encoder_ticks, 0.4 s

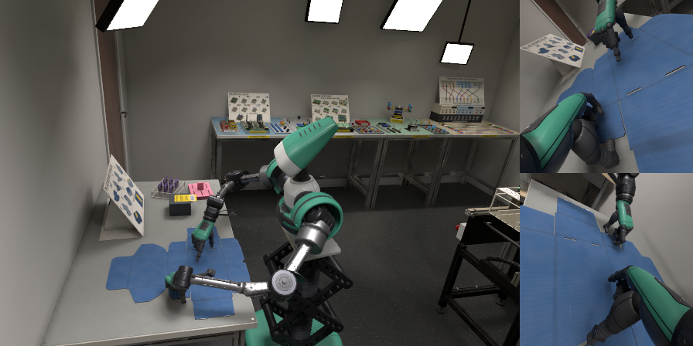R joints 68 42 -71 116 57 -63 21, 459 -9 877, 0 0 -100, 64 77 1, 71, tips 15 -12 123, 15 103 125, 6 44 75, -10 40 66, -21 39 60. L joints 57 41 -40 72 95 -78 -66, 570 209 850, 2 -12 -99, -18 98 -12, 30, tips 16 -16 107, 16 -78 108, 6 -44 74, -10 -40 66, -21 -39 60. Torso joints 227. Base. Camera 599 1335 1845, -24 -89 -40, -97 23 7
2827,2523,1246,3370,2698,1331,2284,71,15,-12,123,15,103,125,6,44,75,-10,40,66,-21,39,60,2692,2516,1595,2870,3128,1158,1298,30,16,-16,107,16,-78,108,6,-44,74,-10,-40,66,-21,-39,60,227,0,0,2048

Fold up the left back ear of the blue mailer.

2796,2528,1231,3373,2651,1350,2309,71,15,-12,123,15,105,124,6,44,75,-10,41,67,-22,39,60,2709,2504,1576,2839,3110,1135,1278,30,17,-15,107,16,-79,108,6,-44,74,-10,-40,66,-21,-39,60,227,0,0,2048
